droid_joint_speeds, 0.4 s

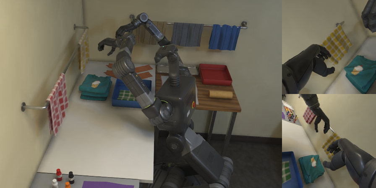R joints 115 53 -59 70 124 -83 -33, 540 -267 385, 22 39 -89, 38 81 45, 40, tips 15 20 124, 21 74 126, 4 74 125, -12 75 121, -28 77 110. L joints 150 8 -103 84 79 -71 75, 557 -64 386, 45 -2 -89, -89 9 -45, 40, tips 15 -20 124, 21 -74 125, 4 -74 125, -12 -75 121, -28 -77 109. Torso joints 184. Base. Camera -366 1486 1246, 33 -77 -55, -91 -42 4

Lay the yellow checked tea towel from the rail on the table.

[0.11, -0.20, -0.05, -0.26, -0.36, 0.47, 0.30, 0.59, 0.000, 0.000, 0.000, 0.000, 0.000, 0.000, 0.000, 0.000, 0.000, 0.000, 0.000, 0.000, 0.000, 0.000, 0.000, 0.00, -0.14, 0.03, -0.26, -0.32, -0.21, 0.13, 0.58, 0.000, 0.000, 0.000, 0.000, 0.000, 0.000, 0.000, 0.000, 0.000, 0.000, 0.000, 0.000, 0.000, 0.000, 0.000, -0.003, 0.000, 0.000, 0.000]
